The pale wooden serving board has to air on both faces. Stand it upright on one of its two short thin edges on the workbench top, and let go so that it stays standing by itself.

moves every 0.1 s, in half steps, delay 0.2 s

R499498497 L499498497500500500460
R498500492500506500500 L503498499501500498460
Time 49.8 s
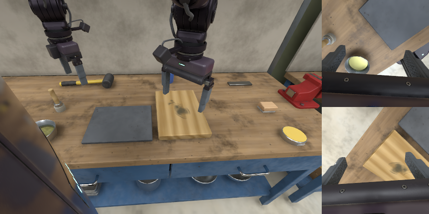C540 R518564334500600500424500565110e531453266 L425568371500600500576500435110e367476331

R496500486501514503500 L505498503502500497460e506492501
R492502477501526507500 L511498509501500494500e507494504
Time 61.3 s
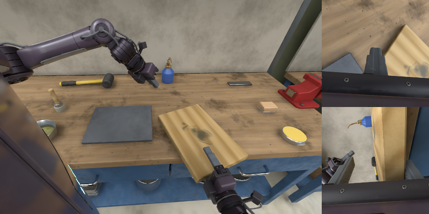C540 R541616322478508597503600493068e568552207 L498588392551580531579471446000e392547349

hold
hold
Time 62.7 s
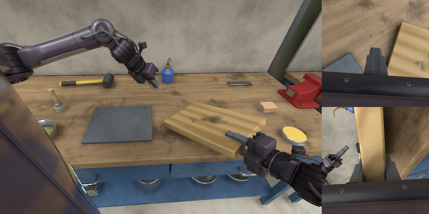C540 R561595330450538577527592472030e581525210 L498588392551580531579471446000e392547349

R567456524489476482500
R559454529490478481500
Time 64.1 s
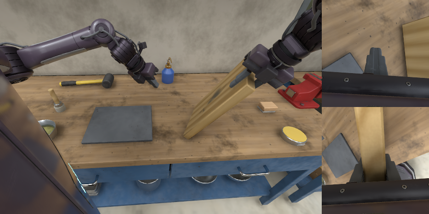C540 R560563351470590533583541463030e572483250 L498588392551580531579471446000e392547349

R427484532488502468500e419468578
R433492529489502471500
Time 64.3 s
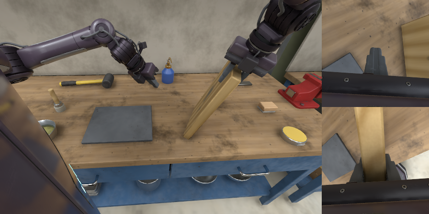C540 R552560354482594528588528462030e566477257 L498588392551580531579471446000e392547349

R441496526490502473500
R457500519493500480500
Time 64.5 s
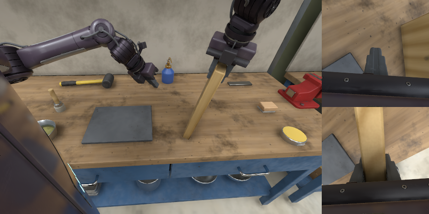C540 R542558359497598522591512460030e552472269 L498588392551580531579471446000e392547349

R473500510496500486500
R489500503
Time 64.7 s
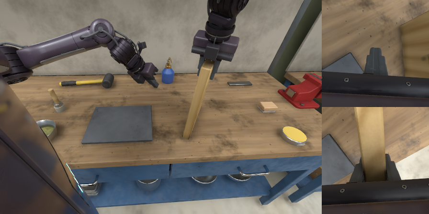C540 R537558361504598518591504460030e547471272 L498588392551580531579471446000e392547349

hold
hold
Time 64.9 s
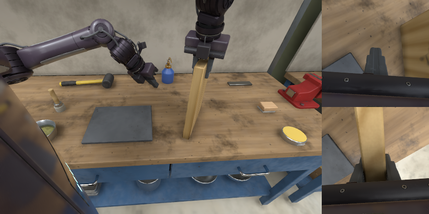C540 R535558362508598517592500460030e542471276 L498588392551580531579471446000e392547349

R501500498
R500504500501502498540 L498498499
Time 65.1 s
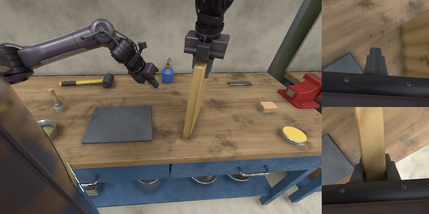C540 R535558362507598517592500460030e542471276 L498588392551580531579471446000e392547349

R501504498501502498540
R504504498502500501540
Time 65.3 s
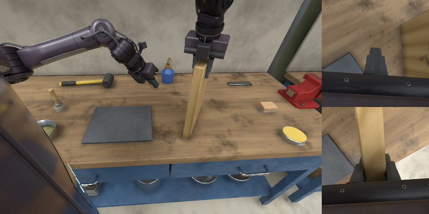C540 R535558362508598517592500460030e542471276 L498588392551580531579471446000e392547349

R504504498502500501540
R500504496501502498539
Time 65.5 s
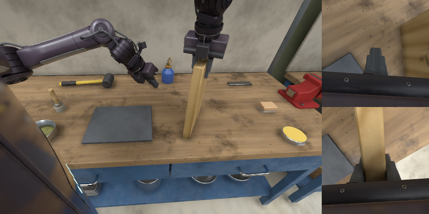C540 R535558362508598517592500460030e541471276 L498588392551580531579471446000e392547349

hold
R496498495500500500500
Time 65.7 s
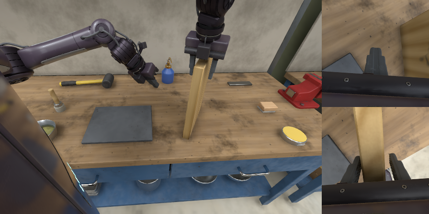C540 R536559362508598518592500460058e542471276 L498588392551580531579471446000e392547349

hold
R500498496
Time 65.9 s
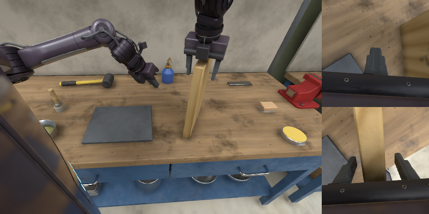C540 R535559362508598518591500459076e542471276 L498588392551580531579471446000e392547349

R501488494
R499472493
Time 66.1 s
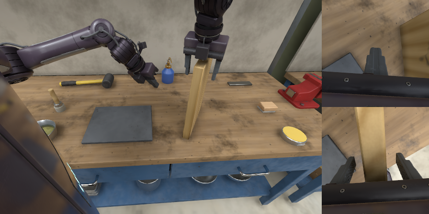C540 R535559362508598518591500459076e542471276 L498588392551580531579471446000e392547349

R495450488
R494430483
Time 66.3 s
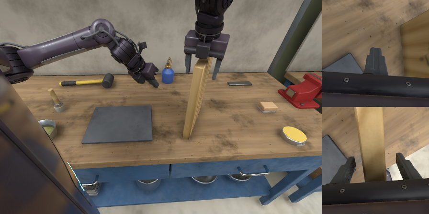C540 R535557362508598518591500459076e542471276 L498588392551580531579471446000e392547349

R493416480
R491410479
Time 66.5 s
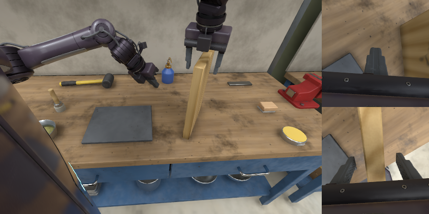C540 R534549360508598518591500459076e541466273 L498588392551580531579471446000e392547349

R493414480
R494424483
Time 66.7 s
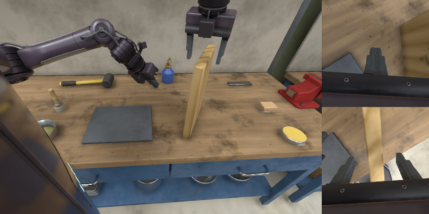C540 R534542359508598518591500460076e540464272 L498588392551580531579471446000e392547349

R496444486
R499466490
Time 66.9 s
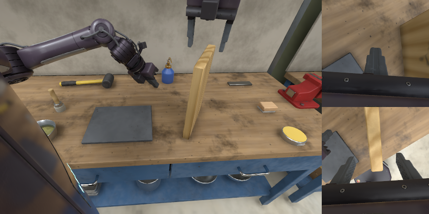C540 R533531357508598518591500459076e537458268 L498588392551580531579471446000e392547349

R499484493
hold
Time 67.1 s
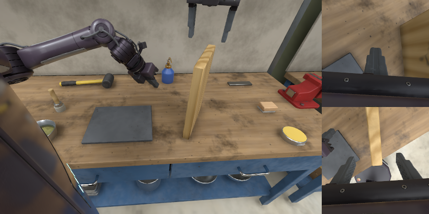C540 R532526356508598518591500460076e536457267 L498588392551580531579471446000e392547349

hold
hold
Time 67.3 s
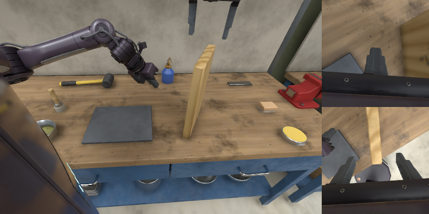C540 R532526356508598518591500459076e536456267 L498588392551580531579471446000e392547349

hold
hold
R501498494
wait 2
R500500496
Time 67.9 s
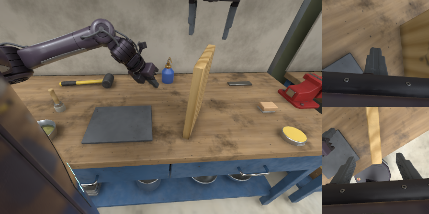C540 R532526356508598518591500459076e536456267 L498588392551580531579471446000e392547349

hold
hold
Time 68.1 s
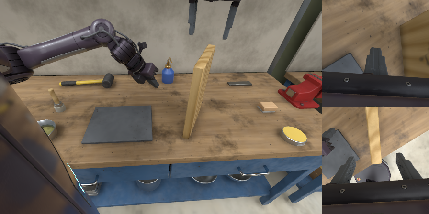C540 R533526356508598518591500459076e536456267 L498588392551580531579471446000e392547349

hold
hold
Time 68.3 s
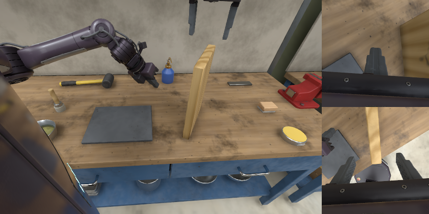C540 R533526356508598518591500459076e536456267 L498588392551580531579471446000e392547349

hold
hold
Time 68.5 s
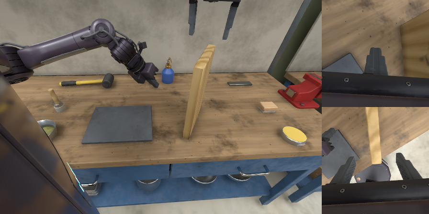C540 R533526356508598518591500459076e536456267 L498588392551580531579471446000e392547349

hold
hold
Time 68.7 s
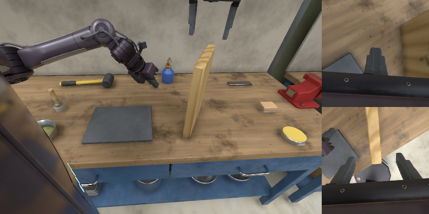C540 R533526356508598518591500459076e536456267 L498588392551580531579471446000e392547349

done
